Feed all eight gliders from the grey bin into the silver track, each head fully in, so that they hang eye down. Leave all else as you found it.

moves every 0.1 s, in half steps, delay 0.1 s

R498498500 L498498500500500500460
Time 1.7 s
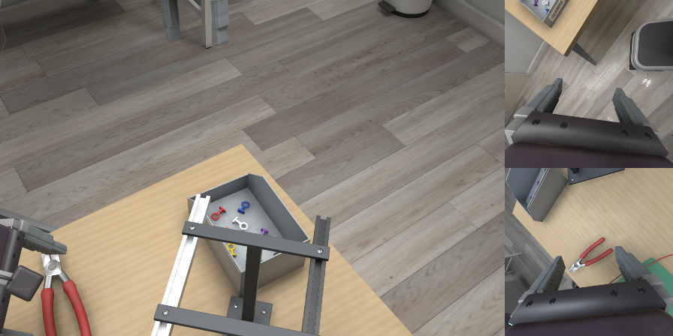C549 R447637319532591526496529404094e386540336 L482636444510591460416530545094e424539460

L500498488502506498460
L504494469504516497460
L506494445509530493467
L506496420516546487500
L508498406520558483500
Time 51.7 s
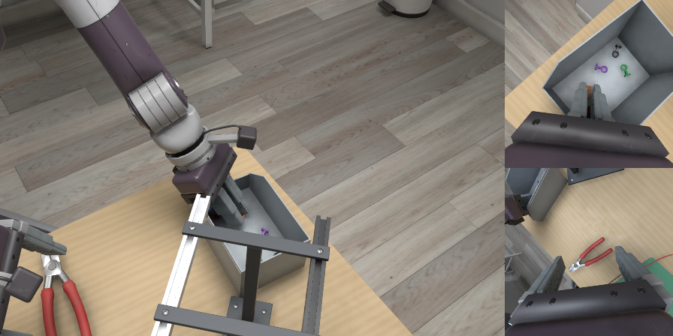C549 R447637319532591527496529404094e386540336 L504664370549585483466501406013e430571412

L493428483473520484500
L490414475456530474500
L484414472440536466500
L480420473430538464500
L480428471425544460500
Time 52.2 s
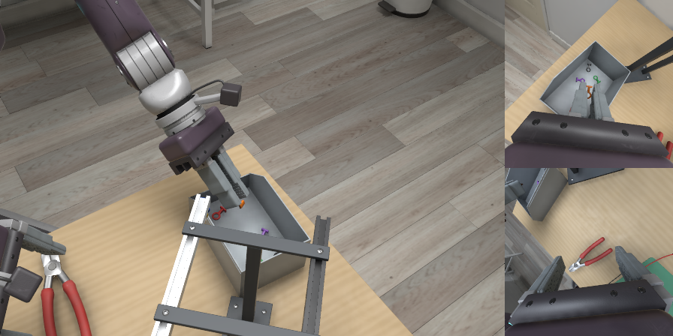C549 R447637319532591527496529404094e386540336 L502646364557565450447482417012e427560420

L480432471425548456500
L482438470429550454500
L482442472430554452500
L482448470434560451500
L480454471440564452500
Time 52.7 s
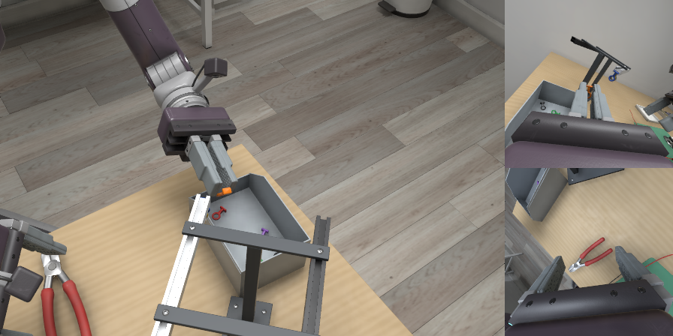C549 R447637319532591527496529404094e386540336 L497627355530490405407474473013e442583426

L480464471451560459500
L480476473465550469500
L483486480479530481500
L488494490491512491500
L493498497498504498500
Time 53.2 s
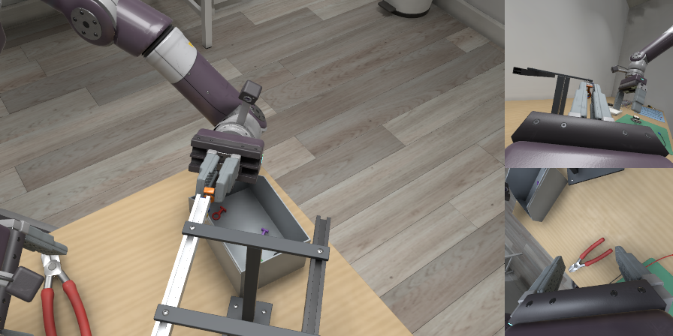C549 R447637319532591526496529404094e385540336 L493620347482458411402501519013e448612422

hold
hold
L498498500
hold
hold
hold
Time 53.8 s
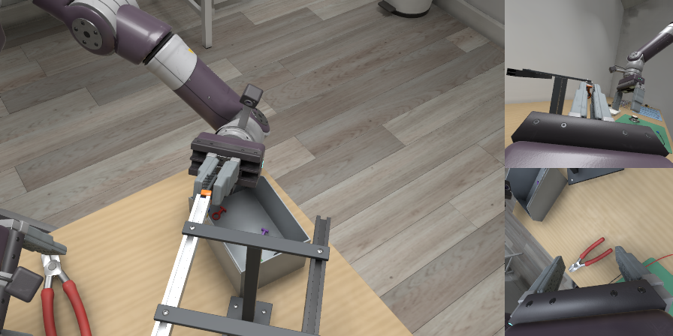C549 R447637319532591527496529404094e385540336 L493620347481458411402501521013e448612422

L498498500
hold
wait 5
L498498498500506498500
L495498497501510496500
L496498499
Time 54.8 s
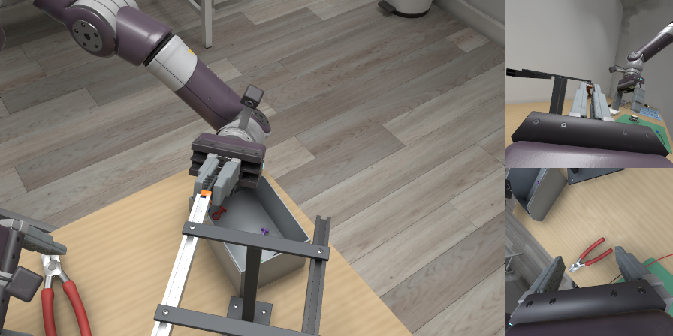C549 R447637319532591527496529404094e385540336 L493619346479458412403502522013e448615422

L498496500
hold
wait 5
L496498503
L496500501
hold
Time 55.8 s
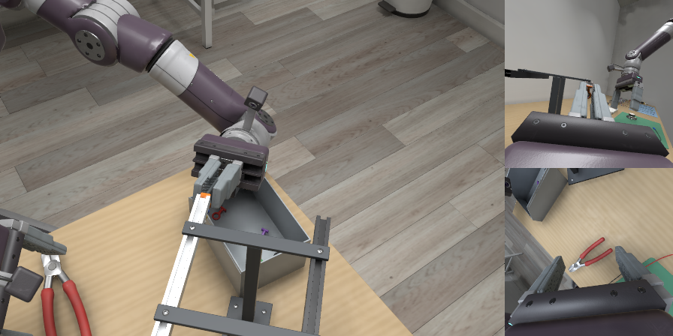C549 R447637319532591527496529404094e385540336 L493620346476459412403503525013e448617422

L496498503
hold
hold
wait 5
L496496501
L496496499
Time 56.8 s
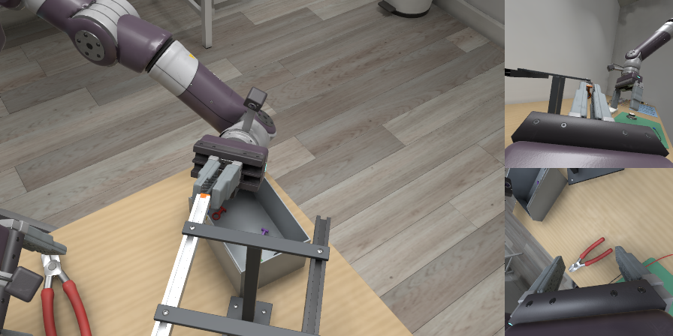C549 R447637319532591527496529404094e385540336 L493620346476459412403503525013e448617422

L495498495
L497498494
L497498494
L495496495
hold
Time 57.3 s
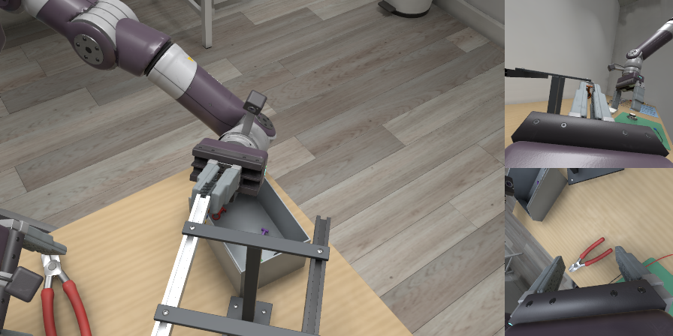C549 R447637319532591527496529404094e385540336 L493620344476459412403503525013e448619421

hold
L496496501500500500510
L496496501500500500506
hold
hold
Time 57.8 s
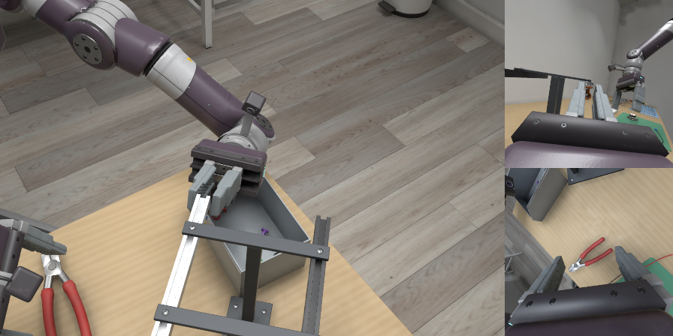C549 R447637319532591527496529404094e385540336 L492620343476459412403503525019e448618421

L499498506
L502502524505502505500
L504508542516506514500
L506520552535514531500
L504530556554524549500
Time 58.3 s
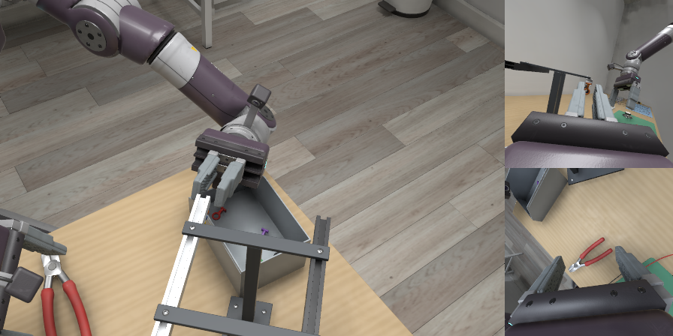C549 R447637319532591527496529404094e385540336 L493621349477465409404493527019e449614423

L501534550566524561500
L500536542572518566500
L499536535573510568500
L500534530575502568500
L500532524574492566500
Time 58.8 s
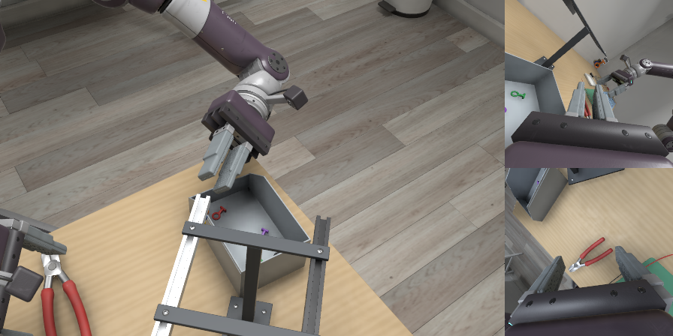C549 R447637319532591527496529404094e385540336 L494632360471507404434427514019e452597432

L499532522574484564500
L499530518574478564500
L500532514574472562500
L501532510573464558500
L501534510573458556500
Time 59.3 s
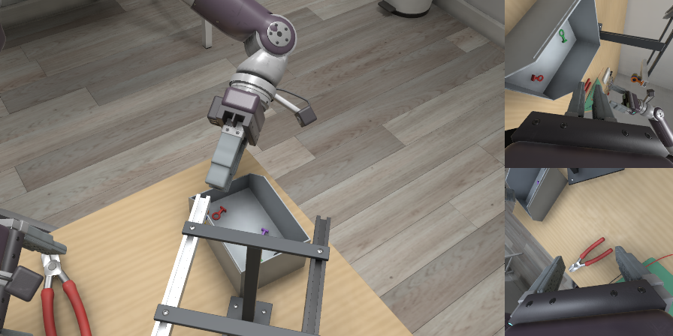C549 R447637319532591527496529404094e386540336 L495642365471555422497418443019e451585430

L501536508572454550500
L499540506573450546500
L499544506574444538500
L497548507571442530500
L495548505562448521500
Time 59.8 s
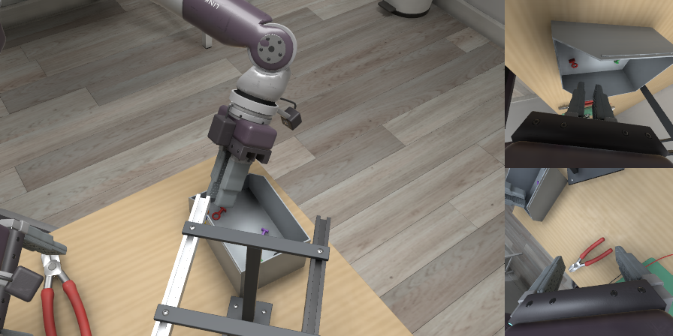C549 R447637319532591526496529404094e385540336 L496653367474586456557477421019e449591420

L493546505548456513500
L491532505529474506500
L490516503512490502500
L492506503
L494502503
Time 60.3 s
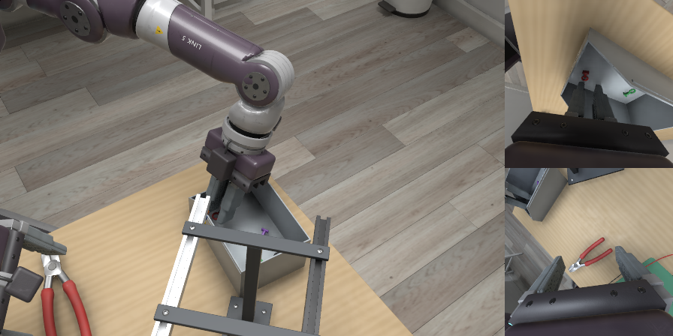C549 R447637319532591527496529404094e385540336 L495660368476593472574499433019e448602416

hold
hold
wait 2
L495498505
hold
hold
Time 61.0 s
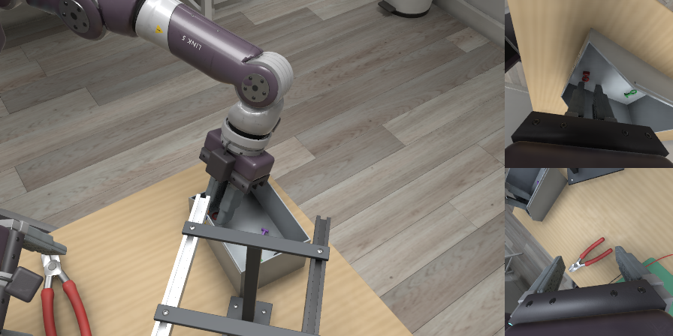C549 R447637319532591527496529404094e385540336 L495661368476593472574499432019e448600416

L496498503
hold
hold
L488504504
L483508507
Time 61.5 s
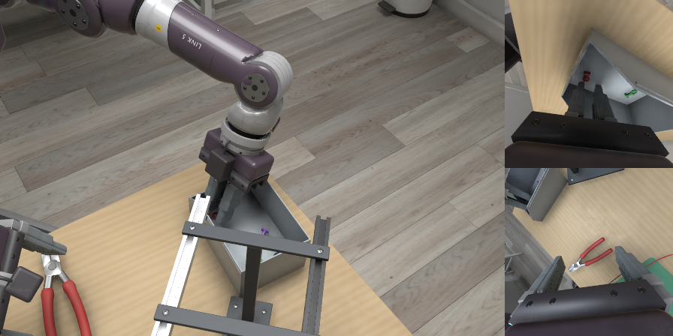C549 R447637319532591527496529404094e385540336 L495661368476593472574498432019e448599416

L485510506
L493512505
L496510503
L498506502
L498502502
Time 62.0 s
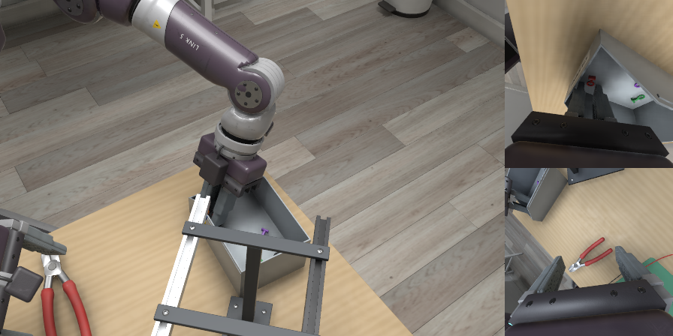C549 R447637319532591527496529404094e385540336 L493664368476593472574499432019e447594416

hold
L498498502500498500492
hold
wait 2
L496498503500500500497
hold
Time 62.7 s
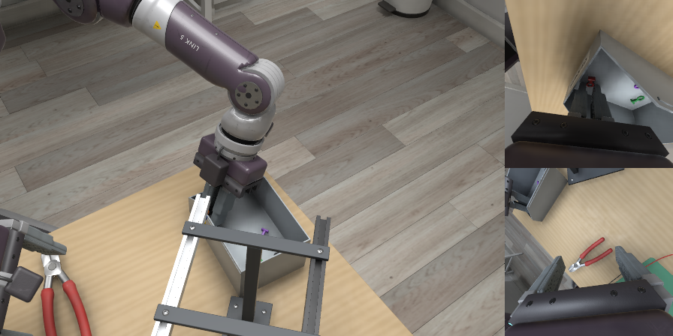C549 R447637319532591527496529404094e385540336 L493665368476593472574499433013e447594416

hold
L500484502491510495494
L505466503482522486494
L507454505470540476494
L503448506459556466500
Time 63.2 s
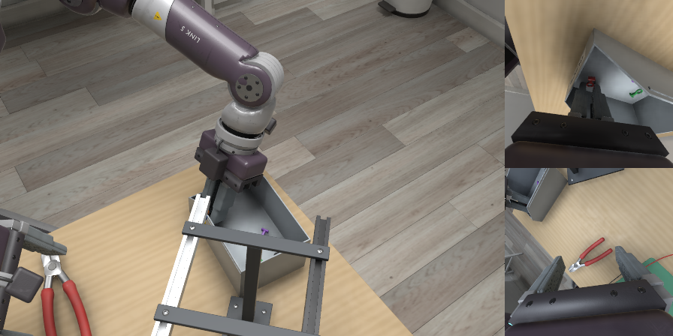C549 R447637319532591527496529404094e385540336 L494662369478592468569491428013e447589417

L501448506455566456500
L501450504456566450500
L500452502458566446500
L499456496459566443500
L499458492463566439500
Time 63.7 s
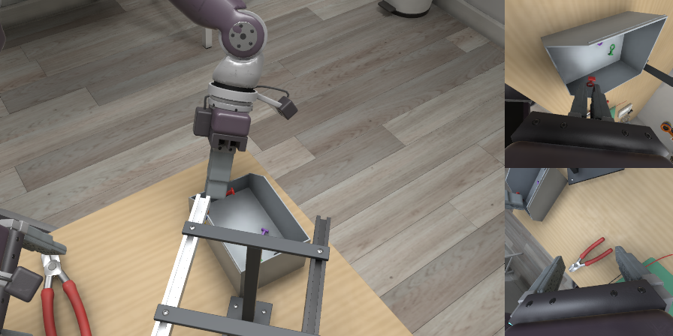C549 R447637319532591527496529404094e386540336 L494649369489582444506444417012e444571425

L498458486464566436500
L499458480466564436500
L498458476466562436500
L497458468468560434500
L498456462468558432500
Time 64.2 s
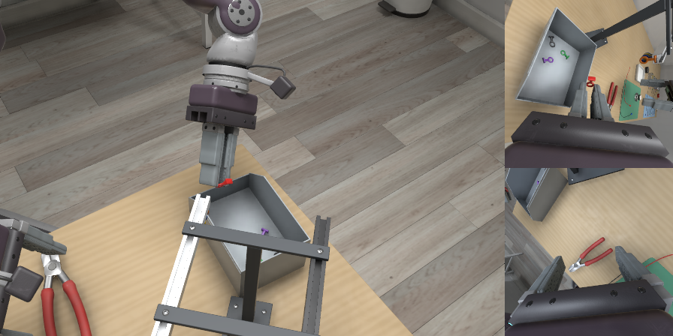C549 R447637319532591527496529404094e386540336 L494638365492566426430443457012e442567429

L497458454468556434500
L496458448470554436500
L494464446474544445500
L493472451480532459500
L493482467486520476500
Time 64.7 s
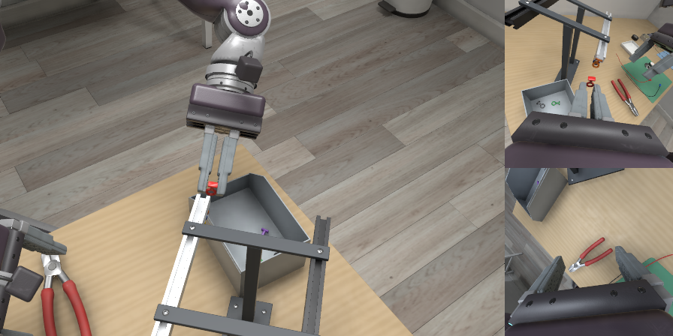C549 R447637319532591527496529404094e386540336 L494627352487551415401492510012e442572426

L495492482494510489500
L497498494
L498498500
hold
hold
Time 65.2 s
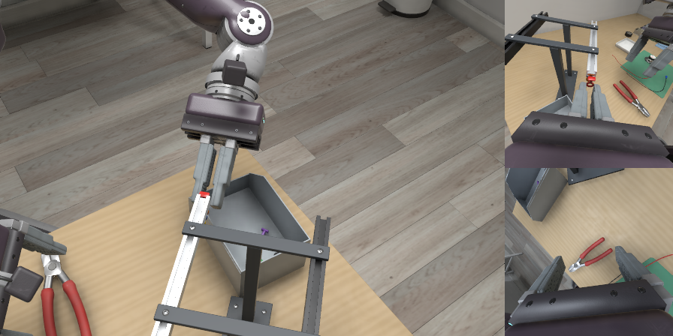C549 R447637319532591527496529404094e385540336 L493625346484548414402504520013e443575423

hold
hold
L500498502
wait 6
L498498498
L497496496
hold
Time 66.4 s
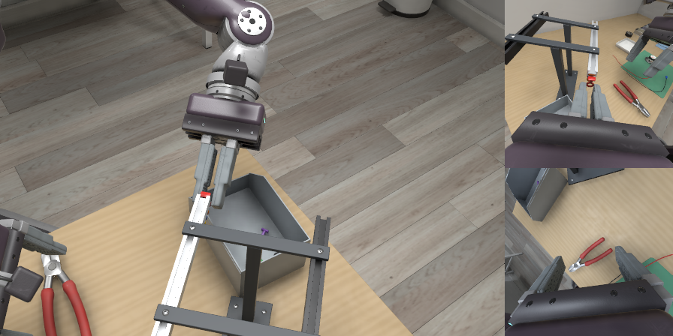C549 R447637319532591527496529404094e385540336 L493625346484548414402504520013e443575423

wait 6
L498498500
L498498498
L497498496
L497498496
L497498494
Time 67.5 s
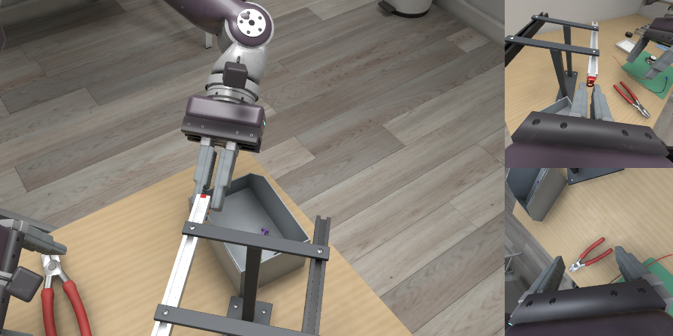C549 R447637319532591527496529404094e385540336 L493625345484548414402504520013e443576422

L497498494
L497498494
L497498496
hold
hold
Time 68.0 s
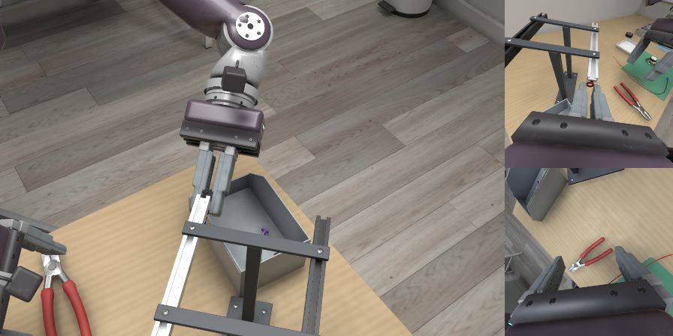C549 R447637319532591527496529404094e386540336 L493625343484548414402504520013e443576422

hold
L498498502500500500510
L498498502500500500506
hold
hold
L499498504498498500500
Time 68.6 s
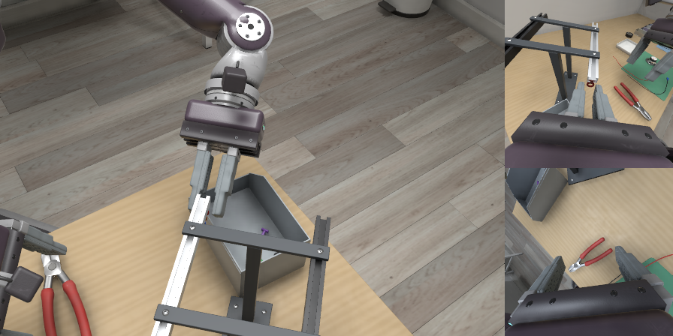C549 R447637319532591527496529404094e386540336 L493625343484548414402504520019e443576422

L503500518494488499500
Re502502502 L509502531491474493500e483456523
L519510532484448488500e465442521
Re502500500 L528522526482424486500e445456508
L537540521497410490500
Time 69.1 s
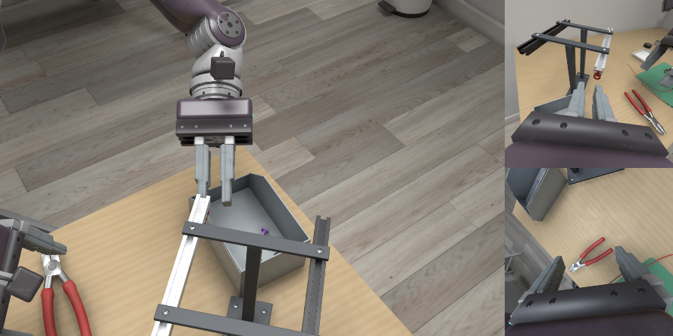C549 R447637319532591527496529404094e385540336 L496627348512539409401510491019e438568425

L541552516514410498500
Re502500500 L534554511522430509500e453518467
Re502500498 L525546508522450515500e470530474
Re502500498 L525538506520460515500e477544479
L527540506521462521500
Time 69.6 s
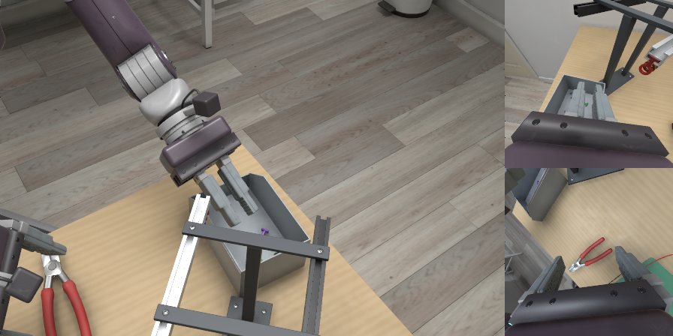C549 R447637319532591527496529404094e386540336 L506640352561551439424513436019e425569420

L539556506523456535500
L550568507521454545500
L547570505515464544500
L537558503507478535500
L520532501503488520500
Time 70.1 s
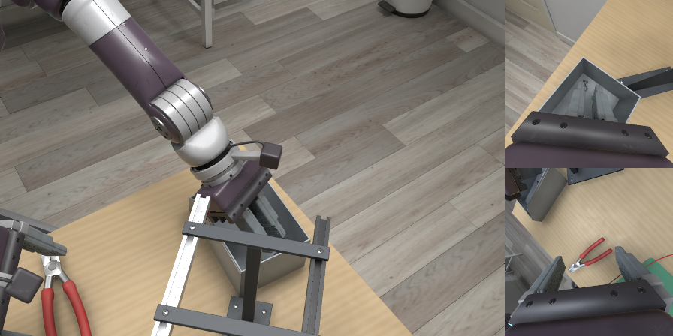C549 R447637319532591527496529404094e386540336 L517657353553580470447504415019e432585410

L508512501
L502500502498498500500
hold
hold
hold
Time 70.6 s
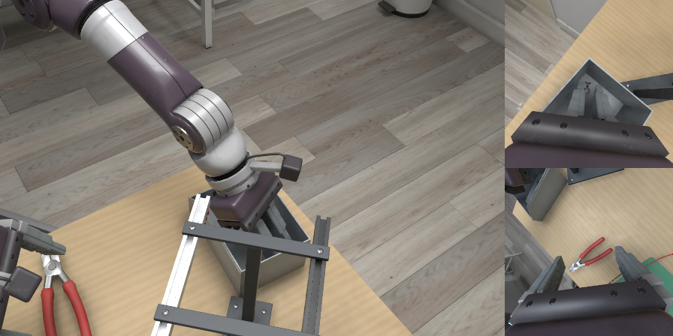C549 R447637319532591527496529404094e386540336 L519660353549583473450501413019e437592408

hold
L506504499
L512510496
L510514497
L502512500
L498508502
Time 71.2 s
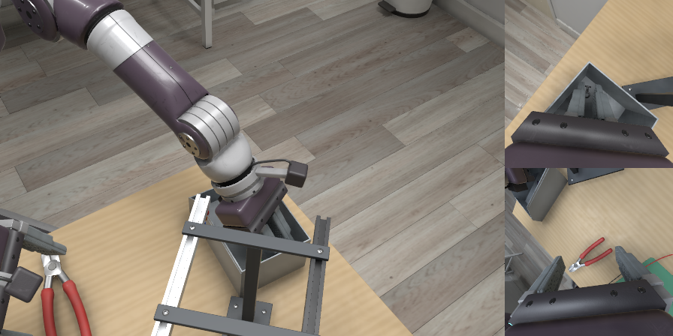C549 R447637319532591527496529404094e386540336 L521662352549583473450501413019e438596407

L496506503
hold
L498500502
hold
L498500502500500500492
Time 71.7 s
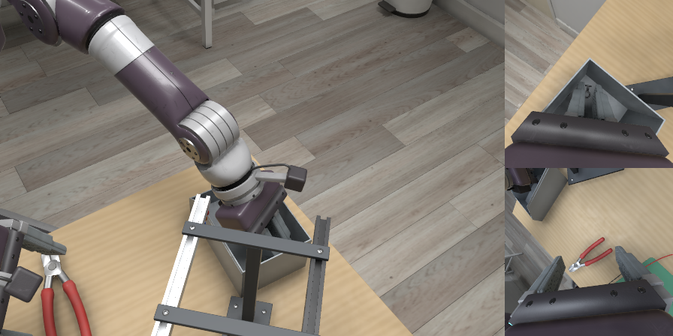C549 R447637319532591527496529404094e386540336 L521664352549583472450501413019e438597407

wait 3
L498500502500500500497
hold
hold
L498496502
L498490502500500500510
L498482502500500500505
L498476502
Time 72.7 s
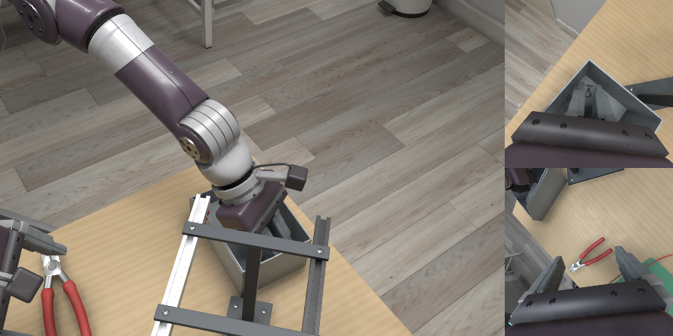C549 R447637319532591527496529404094e386540336 L521662352549583473450501413019e438596407

L498476500
L498484502
L498492502
hold
hold
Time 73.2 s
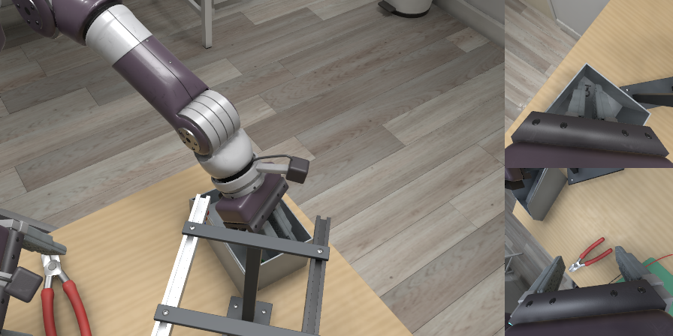C549 R447637319532591527496529404094e386540336 L521659352549583473450501413018e438594407

hold
L491496505492490503500
L483492509483474511500
L481492509469452521500
L482496505457434526511
L486498504454426531500
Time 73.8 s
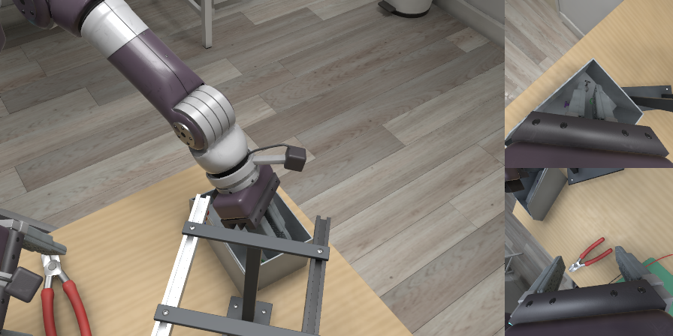C549 R447637319532591527496529404094e386540336 L518658353548583471469485406018e437591408

L488496502450422534500
L490496503451420536500
L490496503453420535500
L492496503455420535500
L495496505455420535500
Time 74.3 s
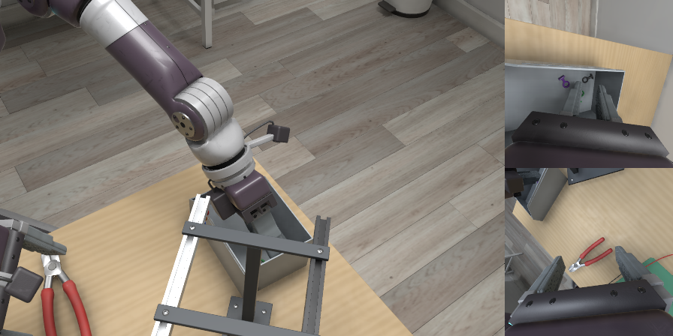C549 R447637319532591527496529404094e386540336 L515658353544583467545447428029e436588410

L495496507455420535500
L495496509455418535500
L497496508455418537500
L497498510455420537500
L498500512455418537500
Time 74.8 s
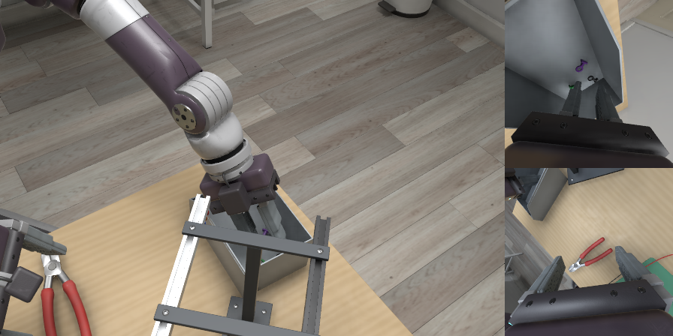C549 R447637319532591527496529404094e386540336 L515658354543583464590460514029e436585412

L496502515459420534500
L496502515464432532500
L496504513471444524500
L496506513484468514500
L496506511493488505500
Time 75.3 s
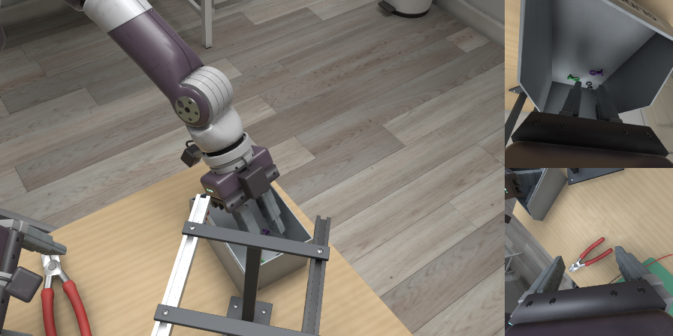C549 R447637319532591527496529404094e386540336 L514659357543583463568498574029e436583414

L497502507
L498500502500500500500
hold
hold
L503502508500498500500
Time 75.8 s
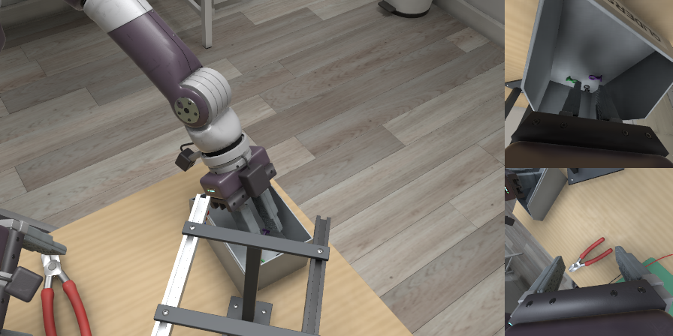C549 R447637319532591527496529404094e386540336 L514660358542583463566500575029e436583414

L508508511500496500500
L505512509
L501514504
L498510502
L498506500
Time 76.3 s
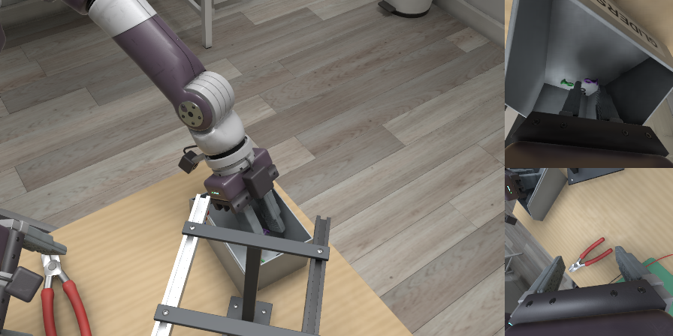C549 R447637319532591527496529404094e386540336 L515663360543583464564500576029e437585414

hold
hold
L498498502500500500493
hold
hold
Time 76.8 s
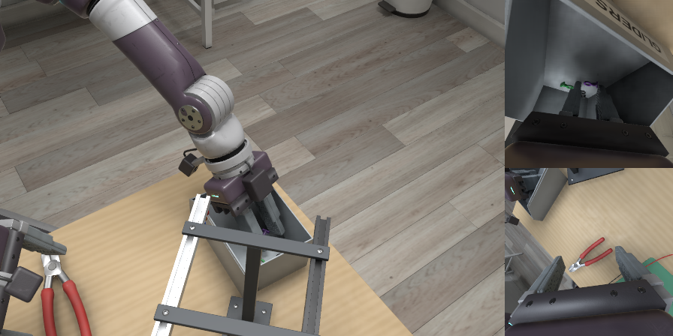C549 R447637319532591527496529404094e386540336 L515664359543583464564500576025e437586414

hold
L498498502500500500496
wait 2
L488484504502498500500
L479472507504492499500
L470470517506484497500
L468480527508478497500
L468492533504478497500
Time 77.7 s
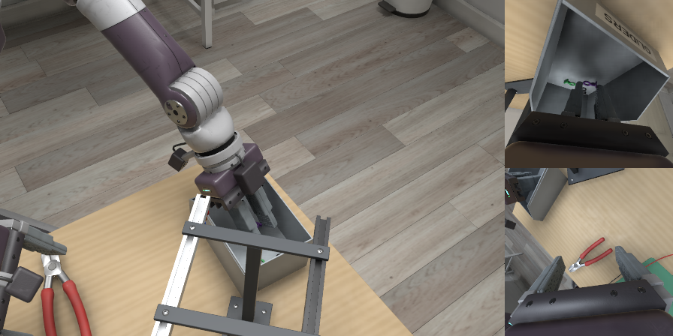C549 R447637319532591527496529404094e386540336 L510659362547583470558497581025e432577414

L473502534500480498500
L478510531494484499500
L482516527492486503500
L488516518
L494512511
